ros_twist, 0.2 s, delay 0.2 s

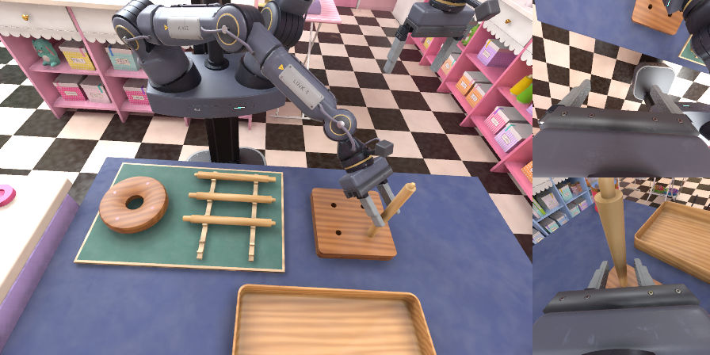R 656 336 126, 76 39 -53, 46 -89 0, 45. L 392 441 324, 0 0 -100, 0 -100 0, 110. Camera 888 -5 610, -60 15 -79, 17 98 6

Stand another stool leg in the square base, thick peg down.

right_twist: {linear: {x: -0.020, y: -0.013, z: 0.008}, angular: {x: -0.01, y: 0.02, z: 0.00}}
right_gripper: {position: 0.045}
left_twist: {linear: {x: 0.000, y: 0.000, z: 0.000}, angular: {x: -0.01, y: 0.01, z: 0.00}}
left_gripper: {position: 0.110}
